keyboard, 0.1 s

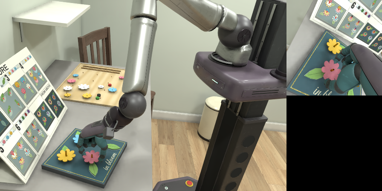R -101 561 606, 1 100 -2, -96 2 27, 28, tips 16 18 124, 15 75 125, 7 45 63, -10 43 56, -22 42 51. Base. Camera 1429, 5 48 88, 99 -11 0

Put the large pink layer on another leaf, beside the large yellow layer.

> a1 f2 x15
